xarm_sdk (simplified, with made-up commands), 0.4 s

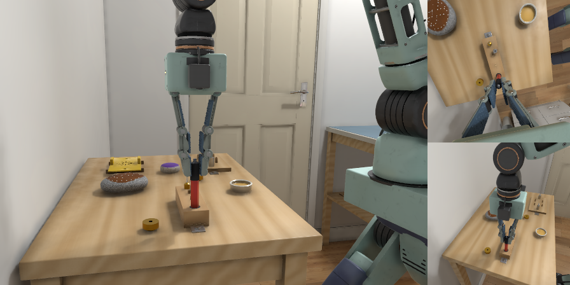R 502 -22 949, 0 0 -100, -99 15 0, 15. Base. Camera 679 531 1091, -35 -92 -18, -93 36 1
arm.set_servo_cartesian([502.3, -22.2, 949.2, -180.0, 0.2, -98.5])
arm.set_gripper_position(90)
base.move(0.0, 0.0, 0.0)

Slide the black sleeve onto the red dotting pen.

arm.set_servo_cartesian([502.2, -22.2, 941.6, -180.0, 0.2, -98.5])
arm.set_gripper_position(1)
